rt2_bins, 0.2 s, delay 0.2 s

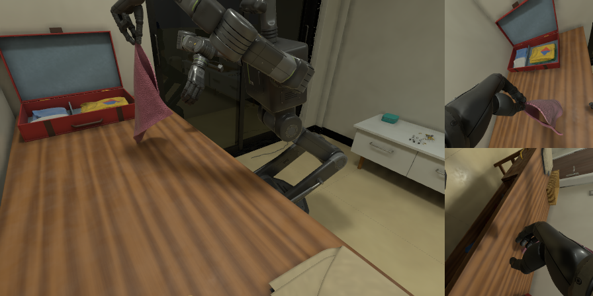R 405 -36 128, 58 -15 -80, 0 98 -18, 36, tips 15 21 124, 21 73 125, 4 72 125, -12 73 122, -27 75 109. L 578 83 382, -5 4 -100, -78 62 6, 0, tips 13 -37 126, 23 -49 125, 7 -53 127, -10 -43 56, -22 -42 51. Base. Camera 577 960 471, -27 -82 -51, -95 31 0

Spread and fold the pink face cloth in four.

0 130 128 131 130 128 126 158 128 128 128 128 128 128 128 128 128 128 128 128 128 128 128 129 132 129 128 127 150 255 128 128 128 128 128 128 128 128 128 128 128 128 128 128 128 128 128 128
